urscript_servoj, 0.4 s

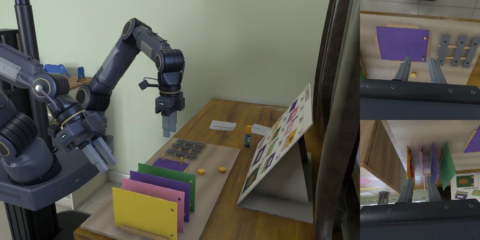R joints -2 -6 -3 122 -36 27 20, 449 -277 154, 64 -1 -77, 2 100 0, 26. L joints -17 39 21 76 -30 80 42, 487 18 131, 0 0 -100, 3 100 0, 36. Torso joints 337. Base. Camera 837 -817 510, -33 88 -35, 93 36 1
servoj([-0.0420, -0.1090, -0.0536, 2.1236, -0.6315, 0.4782, 0.3471]) # right
rq_move(195) # right
servoj([-0.3036, 0.6804, 0.3627, 1.3335, -0.5155, 1.4027, 0.7347]) # left
rq_move(171) # left
set_torso([0.337])
set_base([0.000, 0.000, 0.0000])

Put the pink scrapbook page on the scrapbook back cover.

servoj([-0.0123, 0.0460, -0.0584, 2.0928, -0.7544, 0.3545, 0.4702]) # right
servoj([-0.3036, 0.6801, 0.3627, 1.3345, -0.5153, 1.4023, 0.7350]) # left
set_base([0.000, 0.000, -0.0001])
